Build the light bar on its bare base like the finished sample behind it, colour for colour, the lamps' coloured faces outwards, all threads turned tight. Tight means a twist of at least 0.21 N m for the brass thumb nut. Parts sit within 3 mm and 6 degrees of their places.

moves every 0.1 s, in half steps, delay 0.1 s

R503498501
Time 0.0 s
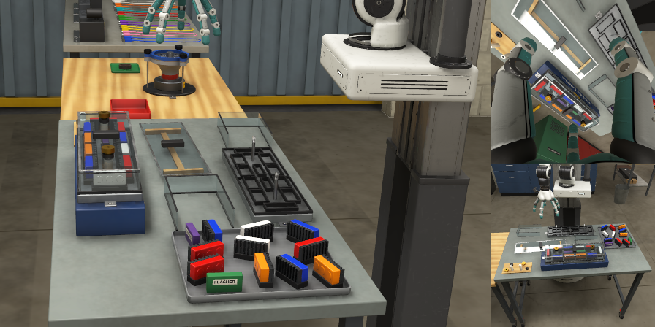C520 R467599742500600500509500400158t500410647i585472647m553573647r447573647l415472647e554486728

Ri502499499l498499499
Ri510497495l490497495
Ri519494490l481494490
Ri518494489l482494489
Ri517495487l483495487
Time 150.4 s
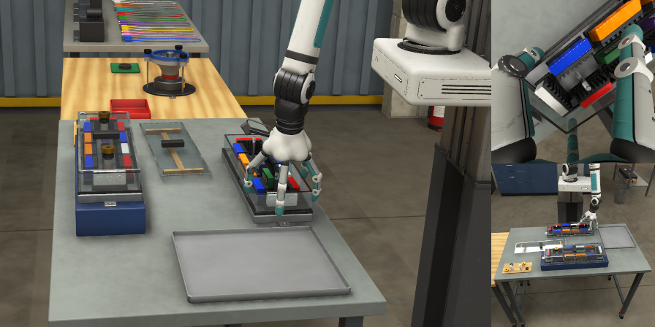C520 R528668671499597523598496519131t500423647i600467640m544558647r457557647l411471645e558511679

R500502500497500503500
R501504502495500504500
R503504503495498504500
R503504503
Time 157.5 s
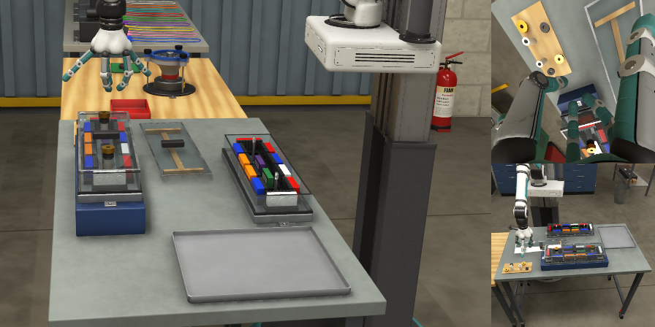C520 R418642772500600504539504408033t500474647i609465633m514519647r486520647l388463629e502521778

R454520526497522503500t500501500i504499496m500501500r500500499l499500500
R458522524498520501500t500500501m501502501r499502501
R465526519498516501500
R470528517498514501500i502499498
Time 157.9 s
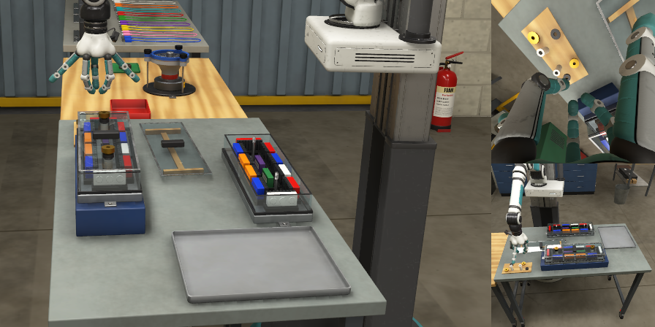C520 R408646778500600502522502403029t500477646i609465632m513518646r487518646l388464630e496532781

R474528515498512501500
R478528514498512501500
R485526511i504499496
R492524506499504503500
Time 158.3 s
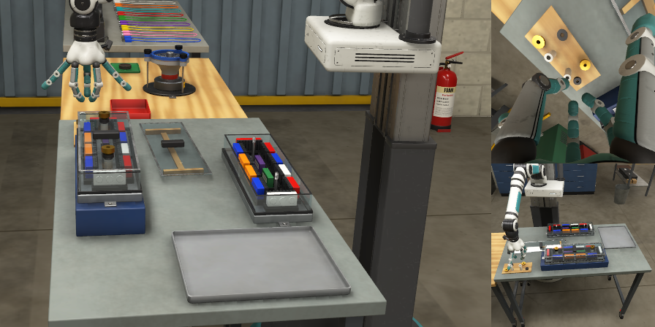C520 R401653781501600501513501401031t500477647i609465633m513519647r486519647l388464630e491542783

R497524503
R497522503500502500500i502499498
R497520503500502500500
R497516503
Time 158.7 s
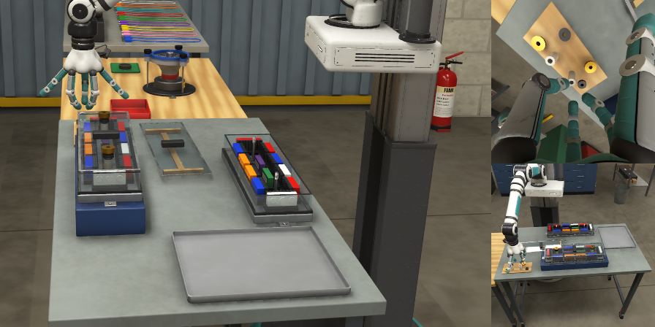C520 R400658782500600500510500401031t500477647i609465633m513519647r486519647l388464630e490547783

R501512502i504499496
R503508501
R503508501
R503508501500502500500i502499498
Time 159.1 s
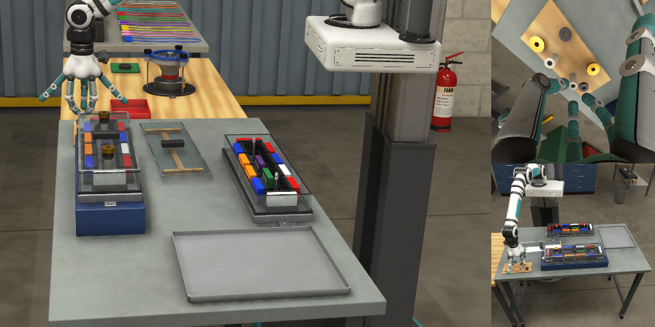C520 R399662782500600500510500400031t500477647i609465633m513519647r486519647l388464630e489550783

R501504502
hold
Ri504499496
hold
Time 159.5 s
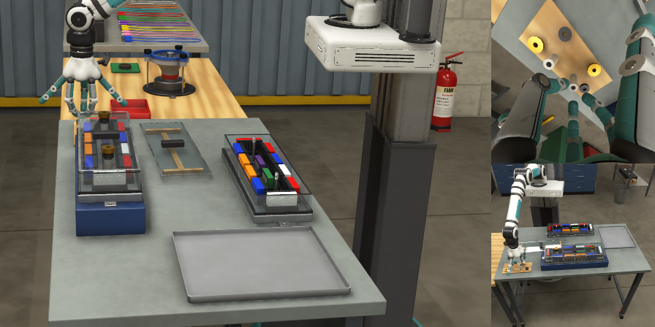C520 R399663782500600500509500400031t500477647i609465633m513519647r486519647l388464630e489551783

hold
Ri502499498
hold
R504498498
Ri504499496
hold
R503498501
Ri502499498
R503500501
R503514501
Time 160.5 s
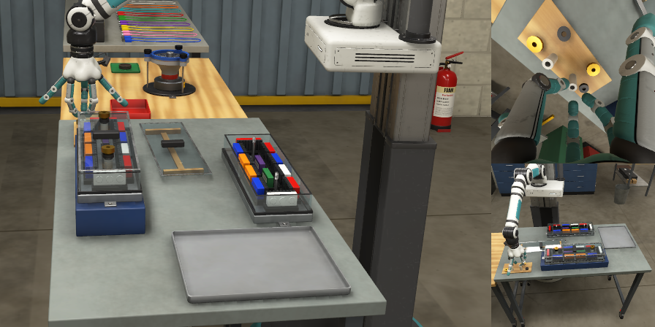C520 R399663782500600500509500400031t500477647i609465633m513519647r486519647l388464630e489551783

R501528502t500502500i504499496m499499500r501498500
R501530502t500505500m497496500r503495500
R501524502t500509500m495493500r505493500
R503514503t500510500m494491500r503495500
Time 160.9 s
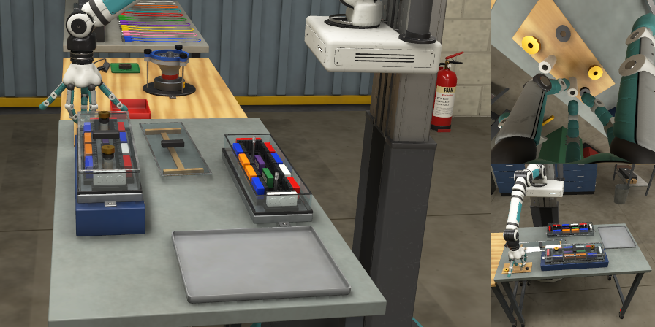C520 R399668782500600500509500400027t500479647i609465633m513518647r487517647l388464630e488555783

Rt500505500m497495500r504495500
R503498501t500501499r501498499
Rt500506496i503499497m497496496r504494496l500500499
Rt500512493i499500500m494492494r506491494l503501503
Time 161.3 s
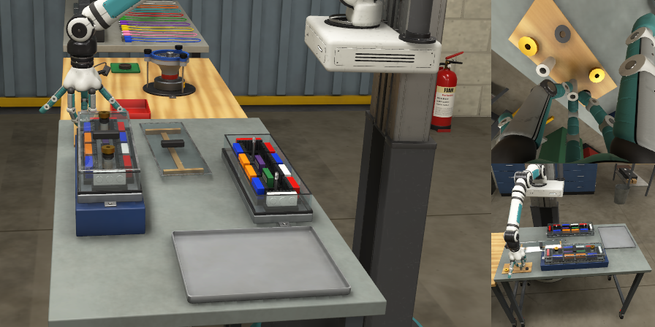C520 R399670782500600500509500400015t500485647i609465633m509512648r491513648l388464630e488556783

Rt500516491i496501503m492490492r508488492l506502505
Ri495501504l506502505
R503494501i496501503l506502505
R503482501r508488492l506502505
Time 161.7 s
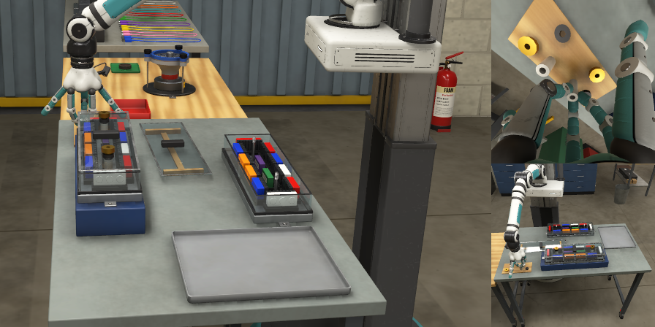C520 R399670782500600500509500400012t500487646i603467638m508511646r491513647l394466636e488556783

R504464500i499501501
R512442497
R527426493
R553428482500502500500
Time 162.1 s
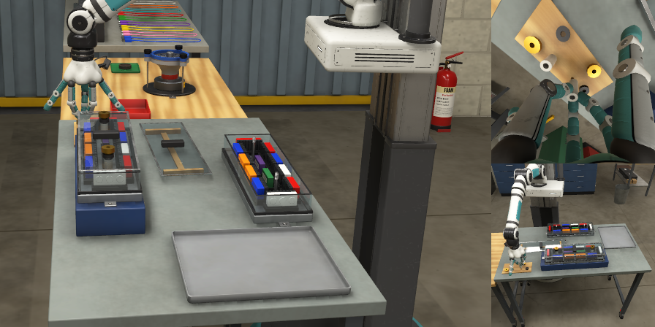C520 R400663781500600500509500400012t500487646i600468640m508511646r491513647l400468640e489550783

R579436471
R600448464499504498500
R615460458499504498500
R624474454499504498500
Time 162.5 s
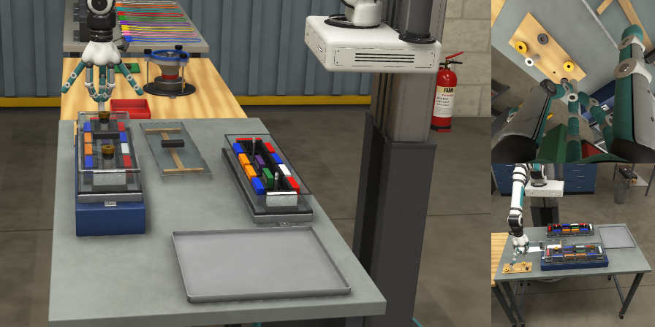C520 R415650776500600500507500400012t500487646i600468640m508511646r491513647l400468640e498527780

R628484454i499500500m494491494r507487491
R628490454
R628494454
R628498454i496501502r507487492
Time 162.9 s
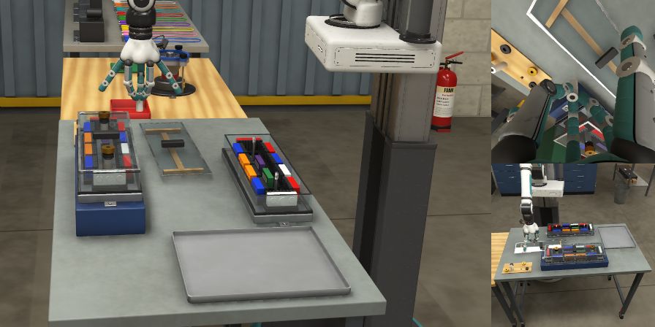C520 R442646765499600500505500400012t500487646i599468641m508511646r491512646l400468640e512509776

R628498454499498498500i494502503
R628498452499494498500
R626500453499492498500i495502503
R626502455499490498500i495501502
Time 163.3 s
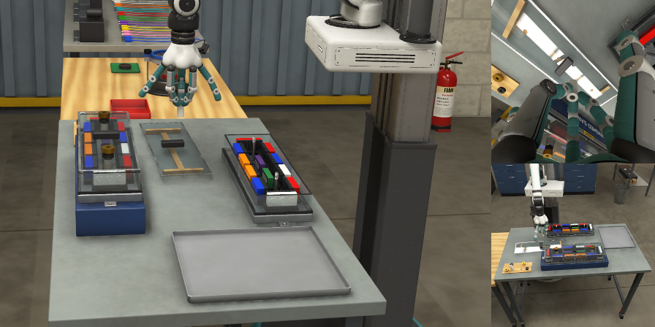C520 R470646755500600500507500400012t500487646i594470643m508511646r491512646l400468640e525498771

R626502455499488498500
R619502458499486498500
R607502461499484498500
R589504469499486498500
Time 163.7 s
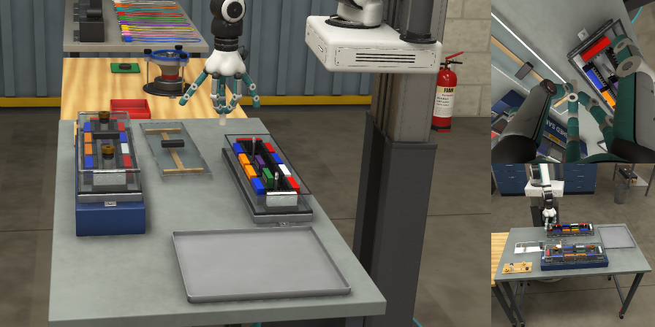C520 R496646745500600501516501401012t500487646i589471645m508511646r491512646l400468640e537492766

R572508474498486501500
R549512483498490501500
R529514492499494498500
R512510497
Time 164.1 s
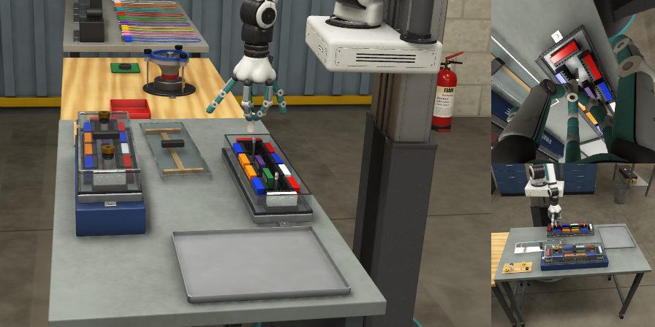C520 R512648739499600500525501403012t500487646i589471645m508511646r491512646l400468640e543491762

hold
hold
hold
hold
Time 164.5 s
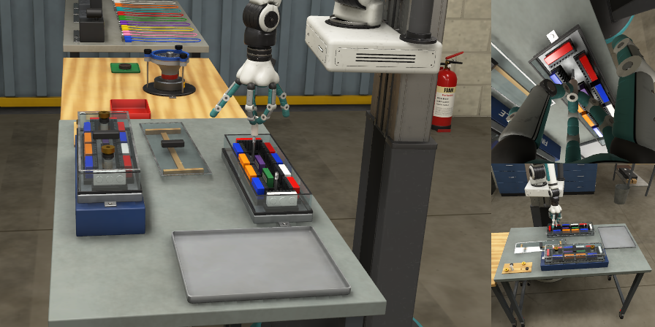C520 R514650738500600500526500403012t500487646i589471645m508511646r491512646l400468640e542492760

hold
Rt500515491m494492495r506487492
R501500502
hold
hold
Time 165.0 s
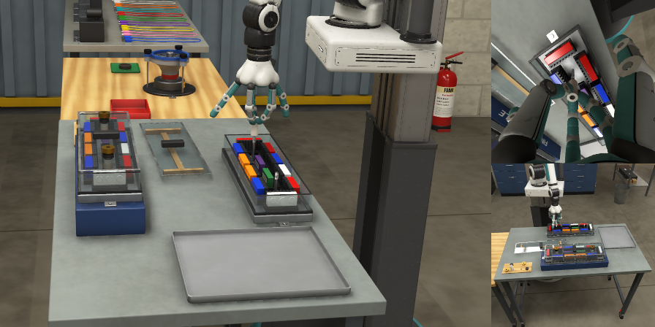C520 R514650738500600500526500403012t500487646i589471645m508511646r491512646l400468640e542492760

hold
R502498504502500504500
R503498503501500508500
R505500502
R503502503502500504500
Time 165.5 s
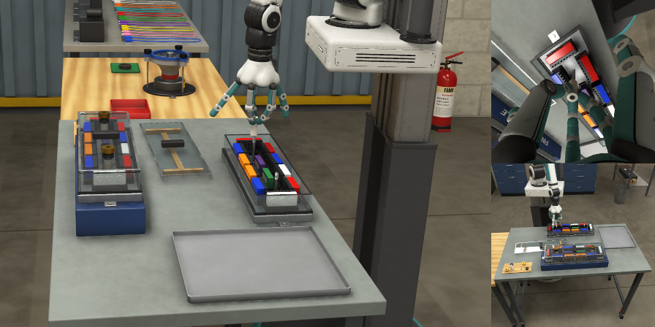C520 R513650738497600501526502403012t500487646i589471645m508511646r491512646l400468640e543491760

R502506504501500502500
R501508502
R501510502
R501510502
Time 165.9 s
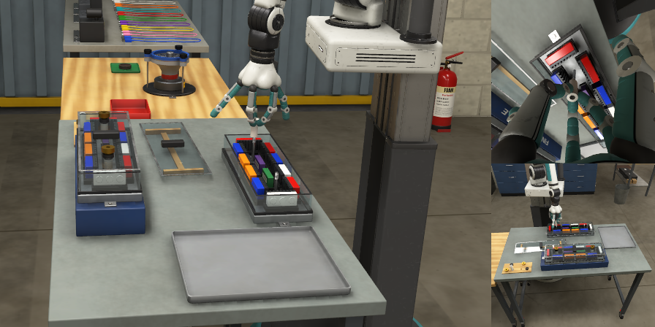C520 R514651738496600501526502403012t500487646i589471645m508511646r491512646l400468640e542492759

R502510504
R501510502
R501510502
R503510501
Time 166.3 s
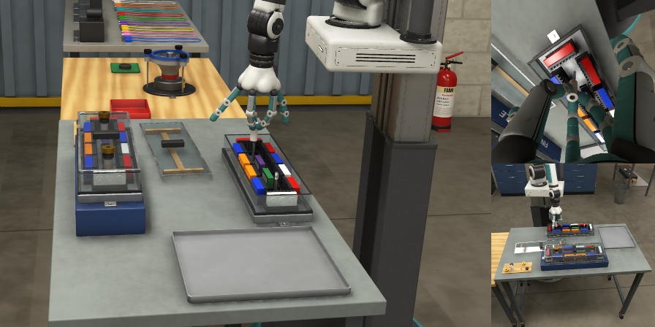C520 R514654738496600501526502404012t500487646i589471645m508511646r491512646l400468640e540494757

R503510501
R501510502
R501510502
R502510504
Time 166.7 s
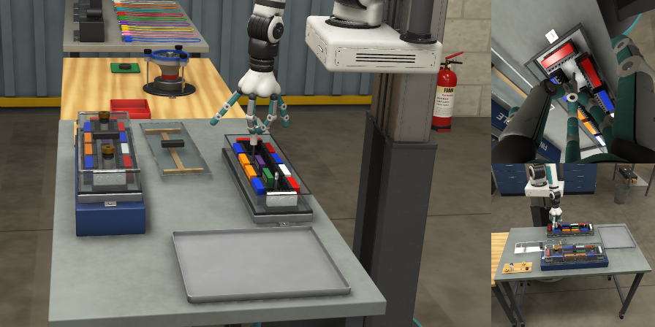C520 R514656738496600501526502403012t500487646i589471645m508511646r491512646l400468640e538495755

R501510502
R501510502
R501510502
R501508502
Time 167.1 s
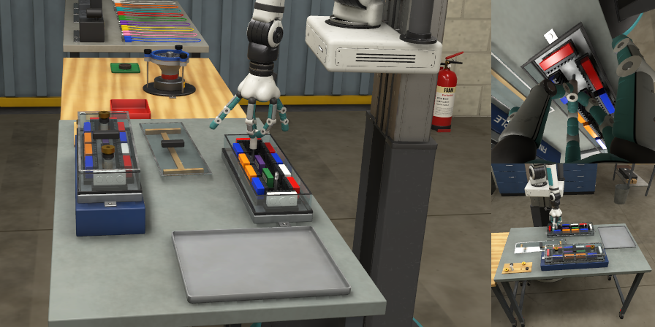C520 R514659738496600501526502404012t500487646i589471645m508511646r491512646l400468640e536497753

R502508504
R503510503
R503510501
R501510502
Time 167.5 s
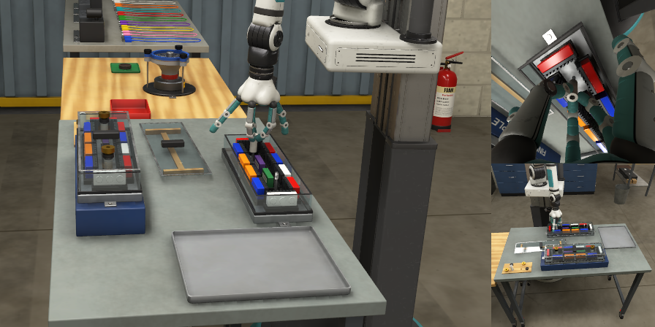C520 R514662738496600501526502403012t500487646i589471645m508511646r491512646l400468640e533500751

R501510502
R501510502
R501508502
R501508502
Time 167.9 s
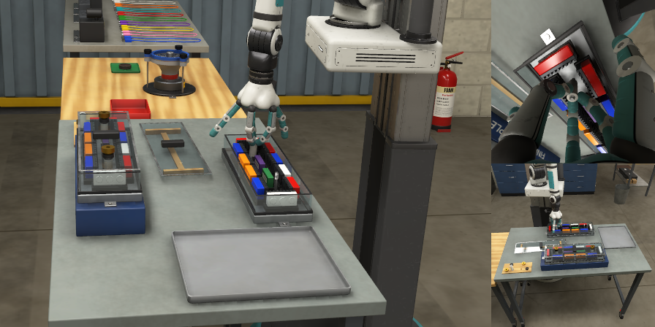C520 R514664738496600501526502403012t500487646i589471645m508511646r491512646l400468640e532501750

R501510502
R501510502
R501510502
R502508504
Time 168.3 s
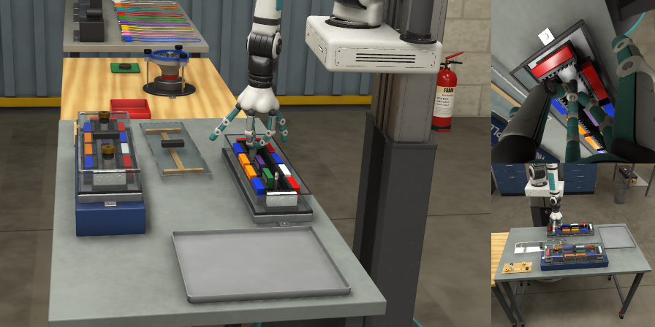C520 R514666738496600501526502404012t500487646i589471645m508511646r491512646l400468640e530503749

hold
hold
R503498501
Rt499515490m494493495r507487492
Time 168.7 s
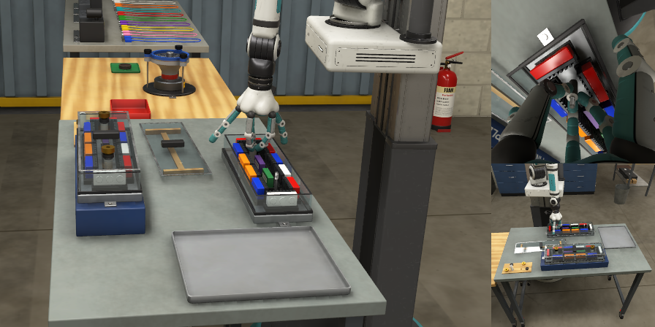C520 R514667739496600501526502403012t500487646i589471645m507511646r491512646l400468640e529504748

Rt499515490
Rt499515491
Rt499508496m497496498r504493496
Rt500500501m500499500r500499500
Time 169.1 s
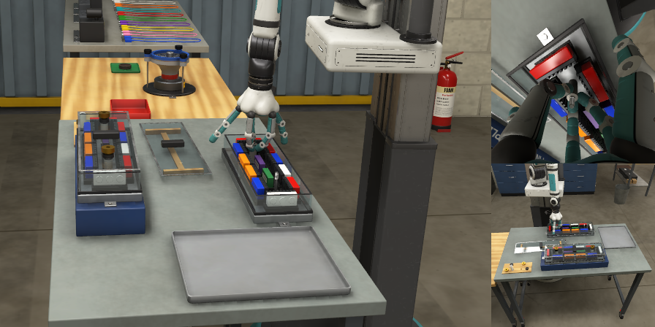C520 R514667738496600501526502404012t500487646i589471645m507512646r491512646l400468640e529504748

R501496502t500499500m501500500r500501500
Rm501501499
Rt500500499r500501500
Rt500499499i502500499m501501499r499501499l499500499
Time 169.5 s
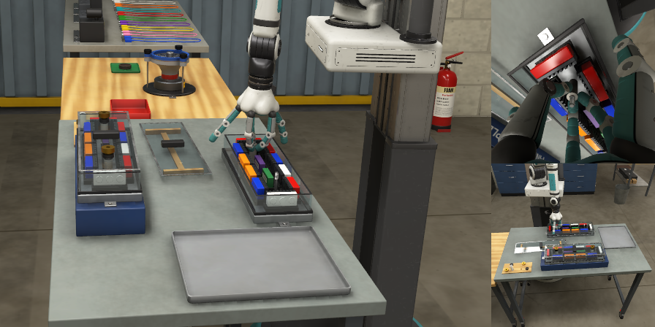C520 R514667738496600501526502404016t500485647i589471645m508512646r490514647l400468640e529504748

R502490504t500495499i503499499m503504500r497504499
R502476504t500494500i513496493m503504501l493498494
R498460505500502500500t500497500i516495491m502502501r498502500l491497493
R486440508499508498500t500496501i515495490m503503501r498503501l490497492
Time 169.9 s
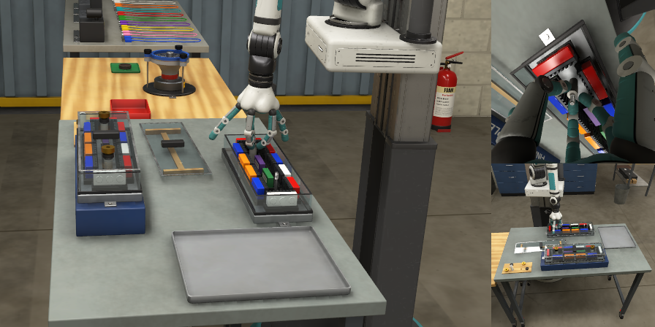C520 R514665739496600501526503403023t500480646i594469643m511515646r488517646l399467639e531502750

R470424517497516499500i510497492l493498494
R442420533498530501500r499501500l496498496
R414428547500544500500
R391444555499550498500l498499499
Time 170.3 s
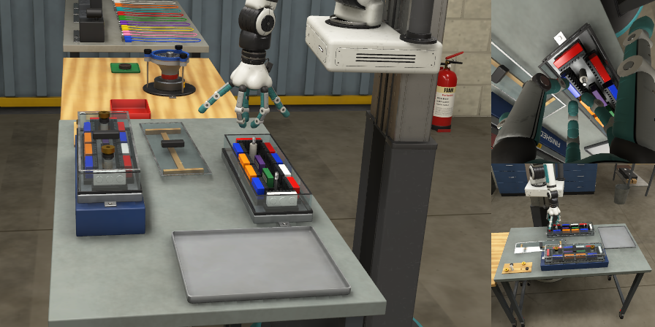C520 R506650742496600501513501401030t500477647i607465635m513518647r486519647l389464631e540492762

R382460559497552499500
R379474562498550501500m500501500
R378482565500548500500
R378490565500546500500l499500499
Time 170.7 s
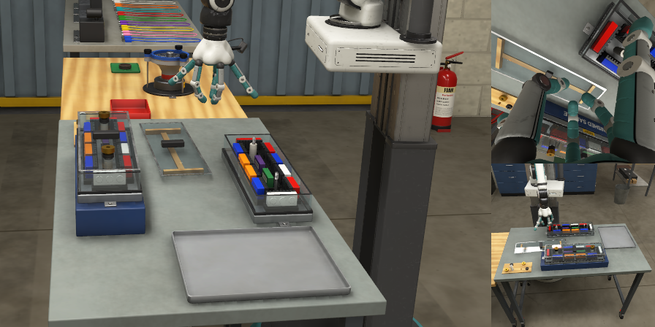C520 R482641754497600500476499403030t500477647i606465635m513519647r486519646l388463630e535492772

R377494563500544500500
R377496563500542500500
R379498564500538500500
R379502564501536502500
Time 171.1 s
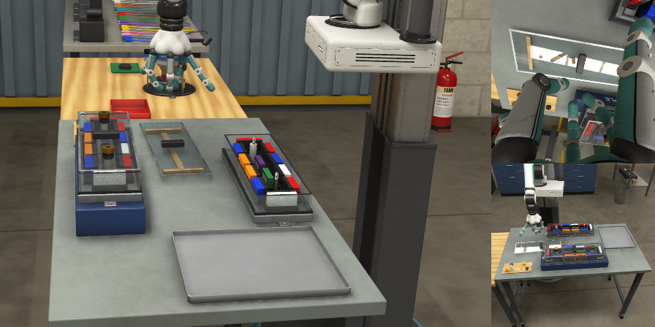C520 R454639767499600500445500416031t500477647i606465635m513519647r486519646l389464631e522500777

R379504562501536502500
R379510562500534500500
R381516561498532501500
R386524559499530503500
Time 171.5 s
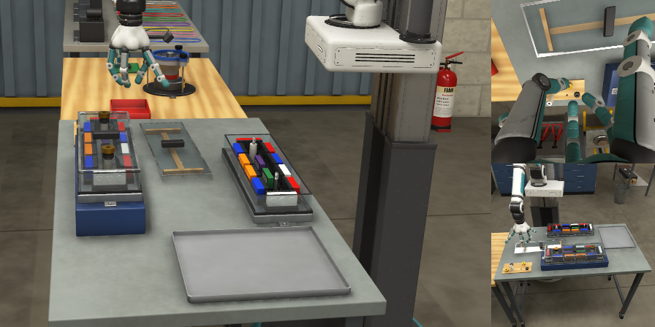C520 R428641781500600500425500434031t500477647i606465635m513519647r486519646l389464631e507514783

R395530555501528502500
R409542547500524500500
R421554540501518502500
R446562527501512502500
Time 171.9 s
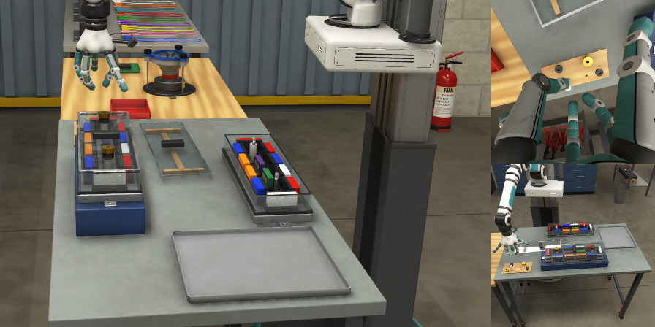C520 R403650794501600500412501453031t500477647i606465635m513519647r486519646l389464631e491542790

R469562515501508502500
R487548505
R496534502
R500516500
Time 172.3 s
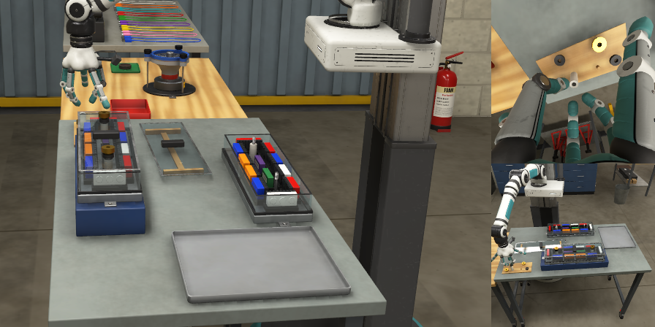C520 R396661797501600500410501457031t500477647i606465635m513519647r486519646l389464631e488555791

hold
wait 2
R503498501
hold
R504498500
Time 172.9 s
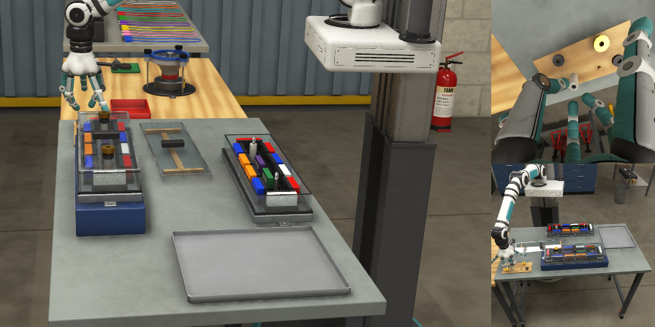C520 R396663796500600500410500457031t500477647i606465635m513519647r486519646l389464631e488556791

hold
hold
hold
R503514501
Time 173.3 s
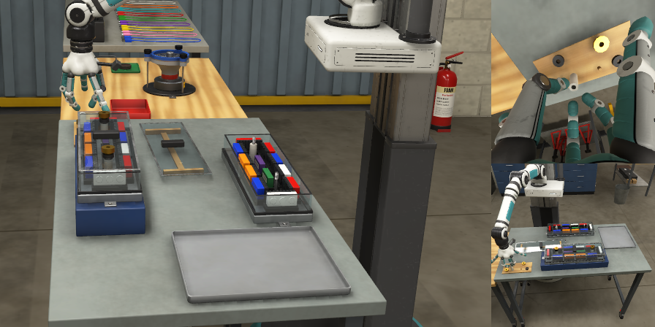C520 R396663796500600500410500457031t500477647i606465635m513519647r486519646l389464631e488556790

R504528498t500502500i506498494m499498500r501499501
R504532498t500506500m497495500r503497501
R502524499t500509500m495493500r505494500
R503516501t500506500m495493500r504494500
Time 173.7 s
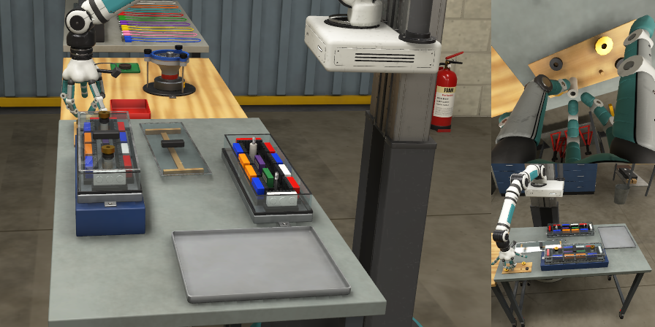C520 R396669796501600500410501457025t500480647i608465634m512517647r488517647l389464631e487560790

Rt500506499r504495499
Rt500505499m497495499r503495499
Rt500506497i504499496m497496497r503496497l499500499
Rt500511493i501500499m494492493r506492494l502501502
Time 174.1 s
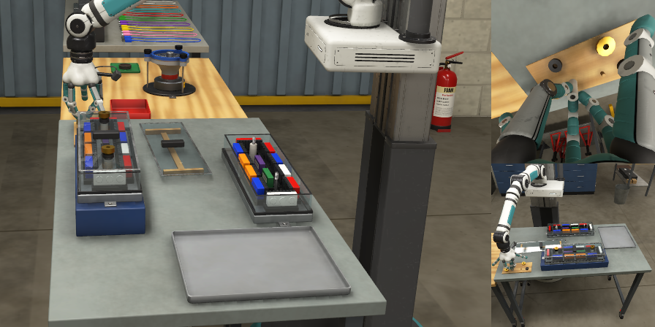C520 R396670796500600500410500457014t500486647i608465634m509512648r491513648l389464631e487561790

Rt500514491i498501502m492489492r508490492l505502504
Ri496501503l507502506
R503494501i496501503m492489493r508490493l506502505
R503482501t500513492i496501503l506502505
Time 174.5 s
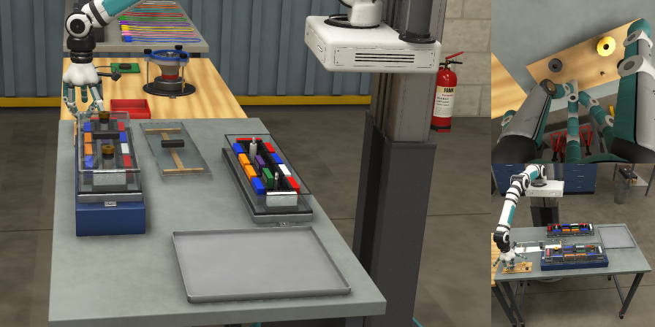C520 R396670796500600500410501457012t500487646i604466637m508511646r491512646l394466636e487561790

R504466500i495502503
R512446493
R525434481500496500500
R546432459500490500500i495501503l501500501
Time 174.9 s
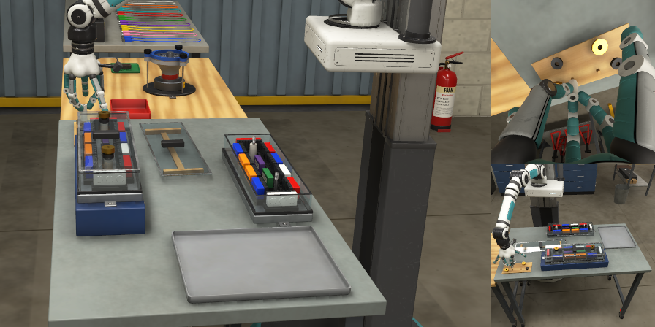C520 R398662795500600500410500457012t500487646i598468640m508511646r491512646l399468639e488555790

R567440439500488500500i494502504
R583450424500484500500
R591462418499482498500
R596474414499480498500i499500500r509490493
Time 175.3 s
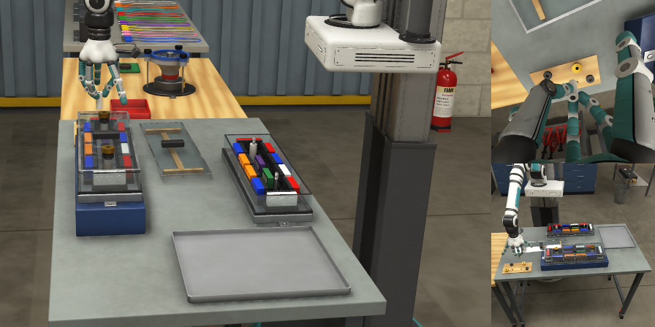C520 R412650781499600500415500448012t500487646i593470644m508511646r491512646l401468641e495532784

R598480413499478498500
R598484413499476498500
R598488413499476498500i498500500m491490492
R598492413499474498500
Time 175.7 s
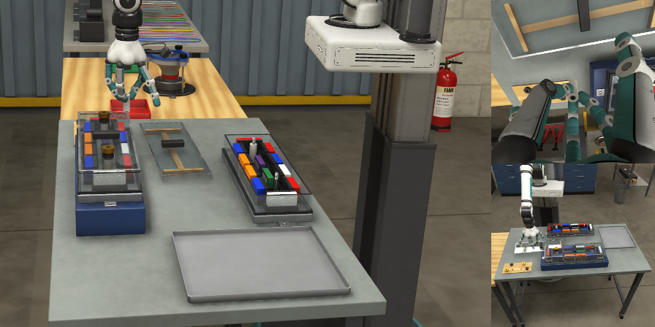C520 R433646762500600500425500434012t500487646i592470644m508511647r491512646l402468641e506516775

R596494414499472498500i497501501
R596496414499472498500
R598498413499472498500
R598498413498470501500
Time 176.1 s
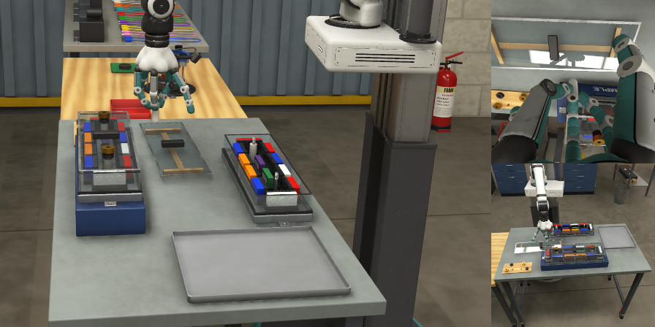C520 R454646743500600501440501420012t500487646i589471645m508511646r491512646l402468641e516507766

R596498414498468501500
R596498414499466498500
R596498414499464498500
R598498413499464498500
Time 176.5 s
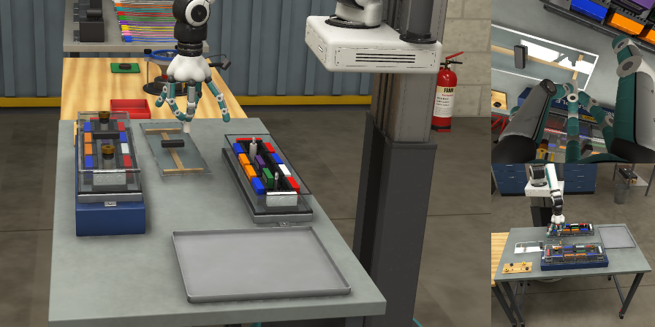C520 R475646723500600501461501408012t500487646i589471645m508511646r491512646l402468641e526502757

R598500413499464498500
R598500413497464499500
R596500414497464499500
R596500414499464498500
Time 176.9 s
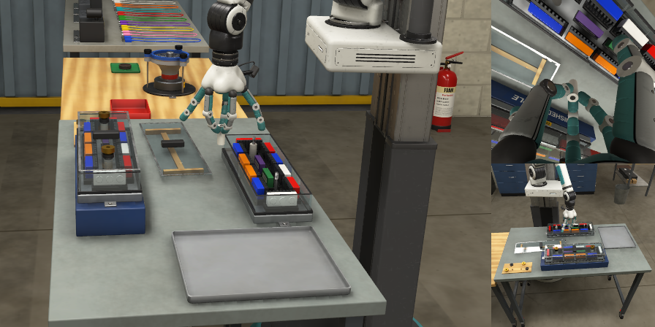C520 R496646704500600500488500401012t500487646i589471645m508511646r491512646l402468641e536500747

R595502416499464498500
R586504422499466498500
R577504430497470499500
R564504445497476499500
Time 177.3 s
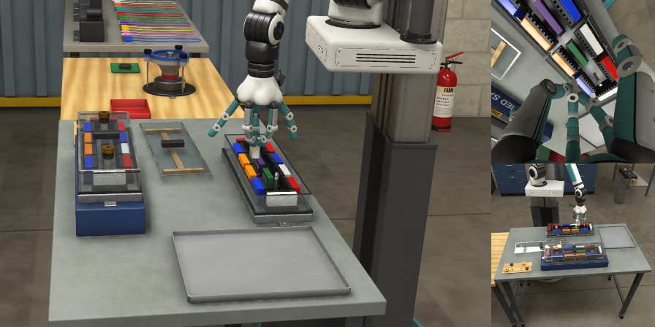C520 R515647686500600501514501401012t500487646i589471645m508511646r491512646l402468641e545501738

R551504457500482500500
R533508471500488500500
R520512485
R508508494497498499500
